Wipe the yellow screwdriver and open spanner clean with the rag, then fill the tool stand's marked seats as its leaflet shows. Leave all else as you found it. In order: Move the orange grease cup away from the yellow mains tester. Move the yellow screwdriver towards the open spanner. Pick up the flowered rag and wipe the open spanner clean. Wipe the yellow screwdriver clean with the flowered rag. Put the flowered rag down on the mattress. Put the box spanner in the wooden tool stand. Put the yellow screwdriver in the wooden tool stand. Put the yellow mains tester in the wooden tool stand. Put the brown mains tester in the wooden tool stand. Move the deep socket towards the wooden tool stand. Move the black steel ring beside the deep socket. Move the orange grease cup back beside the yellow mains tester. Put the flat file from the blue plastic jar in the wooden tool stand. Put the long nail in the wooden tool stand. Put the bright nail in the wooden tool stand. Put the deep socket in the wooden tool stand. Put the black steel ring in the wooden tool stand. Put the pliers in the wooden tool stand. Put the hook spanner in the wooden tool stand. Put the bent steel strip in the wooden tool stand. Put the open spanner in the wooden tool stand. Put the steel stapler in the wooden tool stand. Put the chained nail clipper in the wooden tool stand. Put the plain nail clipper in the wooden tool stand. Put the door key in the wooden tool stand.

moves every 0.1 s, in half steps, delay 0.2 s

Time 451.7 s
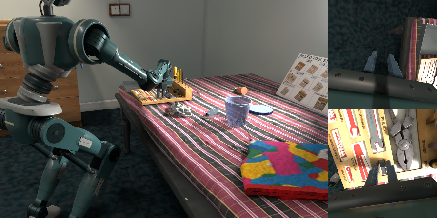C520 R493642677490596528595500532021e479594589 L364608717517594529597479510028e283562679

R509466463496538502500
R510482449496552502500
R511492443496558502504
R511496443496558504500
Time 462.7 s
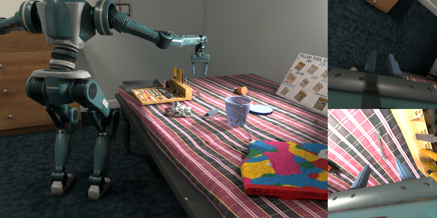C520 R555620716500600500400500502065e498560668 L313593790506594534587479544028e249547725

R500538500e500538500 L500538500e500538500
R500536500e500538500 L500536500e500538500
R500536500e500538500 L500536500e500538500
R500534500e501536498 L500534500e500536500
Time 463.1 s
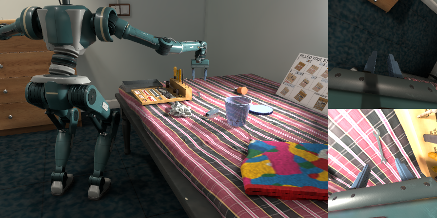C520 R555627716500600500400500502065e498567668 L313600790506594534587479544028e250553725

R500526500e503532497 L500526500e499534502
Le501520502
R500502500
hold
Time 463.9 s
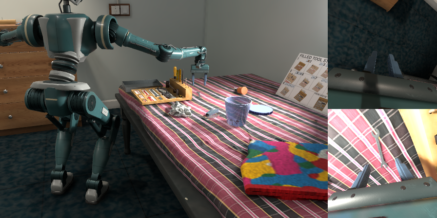C520 R555634716500600500400500502065e498575668 L312607790506594534588479544028e249562725

hold
hold
hold
R500502500
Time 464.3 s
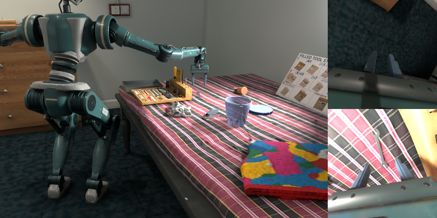C520 R555635716501600500400501502065e498575667 L312608790506594534587479544028e249562725

hold
R499506496500500500485
R499516489
R501524484500500500474
R501528484
R500526485500500500482
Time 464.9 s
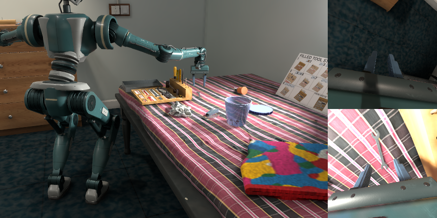C520 R555637715501600500400501503048e498576666 L312608790506594534587479544028e249562725

R499526487
R500524492
R502524494
R501524498
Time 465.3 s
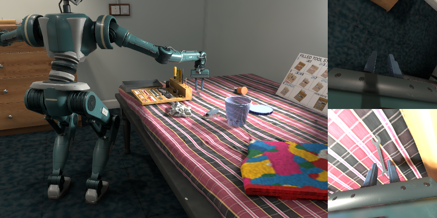C520 R555643712501600500400501503025e497578665 L312608790506594534587479544028e249562725

R500524500
R500518500
R500508500
hold
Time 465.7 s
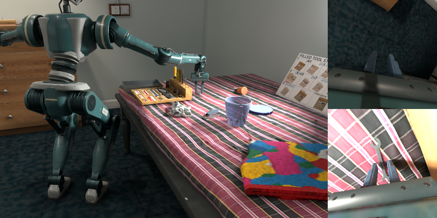C520 R555648711501600500400501503025e496580667 L312608790506594534587479544028e249562725

hold
hold
R500502500
R500508500
R500512500
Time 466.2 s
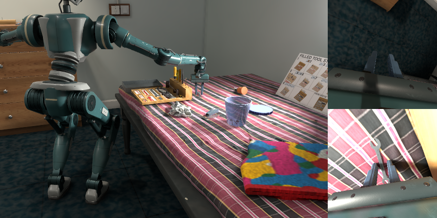C520 R555649711501600500400501503025e496580667 L312608790506594534587479544028e249562725

R500512500
R500500500
hold
hold
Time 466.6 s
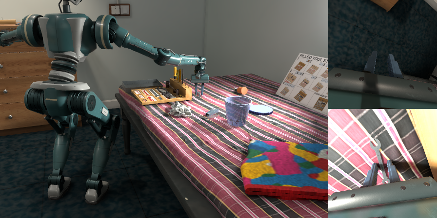C520 R555649711501600500400501503025e495580668 L312608790506594534587479544028e249562725

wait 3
R501500498
R501502498500500500475
hold
hold
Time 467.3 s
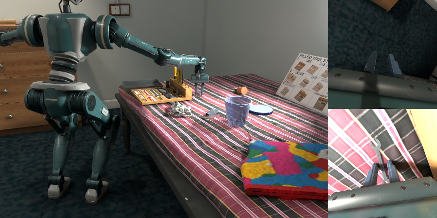C520 R555649711501600500400501503025e496580667 L312608790506594534587479544028e249562725

hold
hold
hold
R500478500
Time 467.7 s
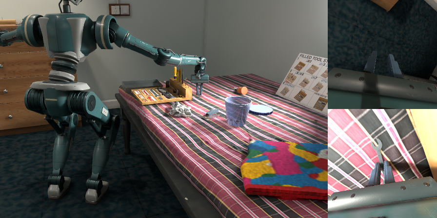C520 R555649711501600500400501503011e496580667 L312608790506594534587479544028e249562725

R500454500
R502432501
R500424500
R500418500
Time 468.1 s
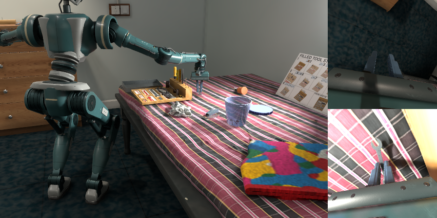C520 R555643711501600500400501502010e496579665 L312608790506594534587479544028e249562725

R500424500
R500454500
hold
R500500500
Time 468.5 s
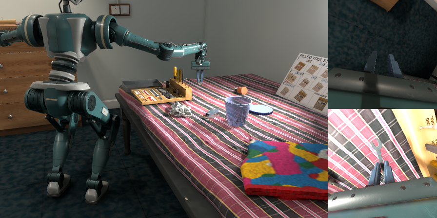C520 R555626711501600500400501502010e499571660 L312608790506594534587479544028e249562725

hold
B500500499
B499501490
B497503474
B495505456
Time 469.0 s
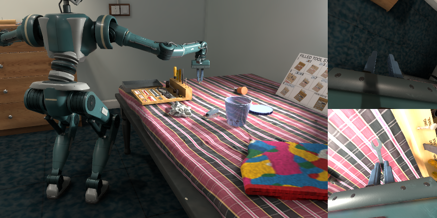C520 R556626709501600499400501504010e499571659 L314608790506594534588479543028e250562726

B493506445
B492507440
B493507442
B495506451
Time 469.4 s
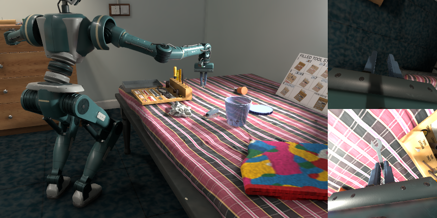C520 R558626682501600500401501517010e496571643 L329608794511594532593479531028e256562737

B496504466
B498502484
B500499489
B503497478
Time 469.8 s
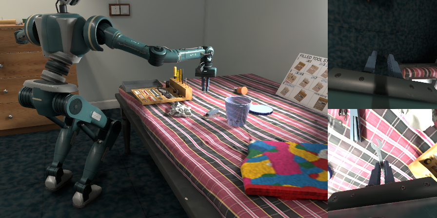C520 R556626654501600500405501530010e488571621 L344608796515594531596479518028e266562752

B505495460
B505493446
B506492440
B506492441
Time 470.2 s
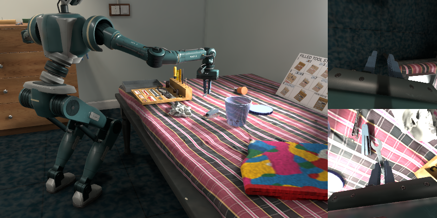C520 R557626634501600499408501540010e486571608 L362608798518594529597479507028e279562762

B505494449
B503496463
B501498482
hold
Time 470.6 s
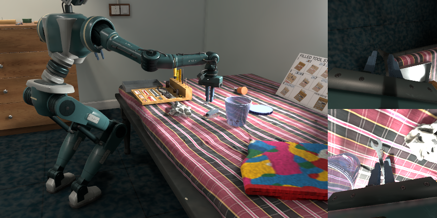C520 R555626606500600500415501553010e482571593 L385608797522594526598479493028e297562773

hold
hold
hold
R481502522500476500500
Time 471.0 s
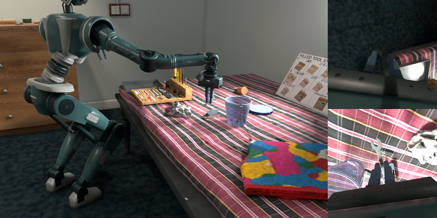C520 R554626603500600499416501554010e480571589 L388608797523594526597479492028e301562775

R465502545500452500500
R459502553500442500500
R457502554501442502500
R457502554501444502500
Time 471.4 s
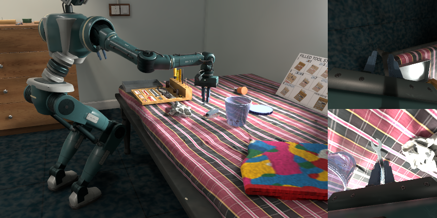C520 R549626609501600499406502533010e478571586 L388608797523594526597479492028e301562775

R459502553502442501500
R459502553502442501500
R459504553501444502500
R459504553501444502500
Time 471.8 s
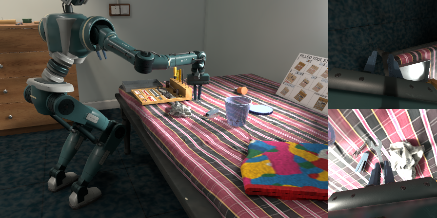C520 R540627621501600500401501489010e475571583 L388608797523594526597479492028e301562775

R459502553500444500500
R456502552500442500500
R458502551502442501500
R459502553502444501500
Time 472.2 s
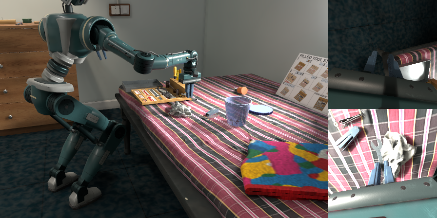C520 R531627633501600499415501448010e475572582 L388608797523594526597479492028e301562775

R459504553501444502500
R459504553500444500500
R459502553500444500500
R459502553501442502500
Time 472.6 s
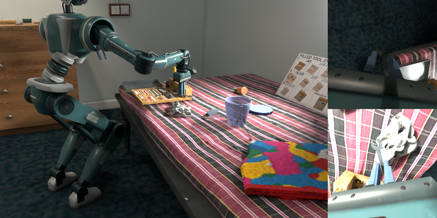C520 R520628646501600500450500414010e476574585 L388608797523594526597479492028e301562775

R459502553501442502500
R457504554502444499500
R458502551502444499500
R458502551501444502500
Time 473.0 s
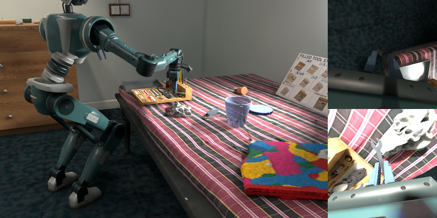C520 R511629657500600500492500400010e478578590 L388608797523594526597479492028e301562775

R459502553500444500500
R459504553500442500500
R459502553500442500500
R459502553500444500500
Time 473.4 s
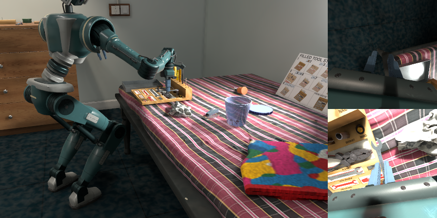C520 R502630669500600500535500406010e479583597 L388608797523594526597479492028e301562775

R456502552500444500500
R456504552502444499500
R459504553500444500500
R459502553501444502500
